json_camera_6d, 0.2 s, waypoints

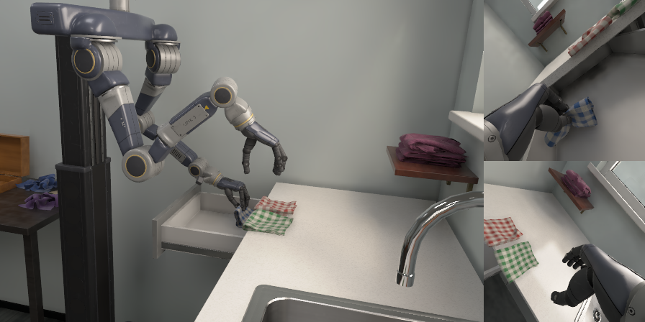R 54 22 1165, -5 97 26, 98 0 19, 65, tips 15 7 124, 21 87 126, 4 86 125, -12 87 122, -28 89 109. L 1 184 1682, 36 92 13, -90 31 32, 0, tips 14 -37 125, 22 -51 126, 2 -50 126, -13 -47 122, -28 -49 109. Base. Camera 1442, 5 -97 -25
{"right": {"position": [0.054, 0.022, 1.165], "rotation": [-0.185, -0.262, 0.947, 0.982, -0.003, 0.191], "gripper": 0.065, "thumb": [0.015, 0.007, 0.124], "index": [0.021, 0.087, 0.126], "middle": [0.004, 0.086, 0.125], "ring": [-0.012, 0.087, 0.122], "little": [-0.028, 0.089, 0.109]}, "left": {"position": [0.001, 0.184, 1.682], "rotation": [-0.256, 0.229, -0.939, -0.896, 0.310, 0.319], "gripper": 0.000, "thumb": [0.014, -0.037, 0.125], "index": [0.022, -0.051, 0.126], "middle": [0.002, -0.050, 0.126], "ring": [-0.013, -0.047, 0.122], "little": [-0.028, -0.049, 0.109]}, "base": [0.000, 0.000, 0.000]}

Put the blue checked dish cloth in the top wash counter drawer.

{"right": {"position": [0.054, 0.022, 1.165], "rotation": [-0.185, -0.263, 0.947, 0.982, -0.002, 0.191], "gripper": 0.065, "thumb": [0.015, 0.007, 0.124], "index": [0.021, 0.087, 0.126], "middle": [0.004, 0.087, 0.125], "ring": [-0.012, 0.087, 0.122], "little": [-0.028, 0.089, 0.109]}, "left": {"position": [-0.009, 0.191, 1.687], "rotation": [-0.255, 0.233, -0.938, -0.908, 0.276, 0.315], "gripper": 0.000, "thumb": [0.021, -0.080, 0.102], "index": [0.018, -0.025, 0.113], "middle": [0.005, -0.038, 0.119], "ring": [-0.012, -0.048, 0.121], "little": [-0.028, -0.049, 0.109]}, "base": [0.000, 0.000, 0.000]}
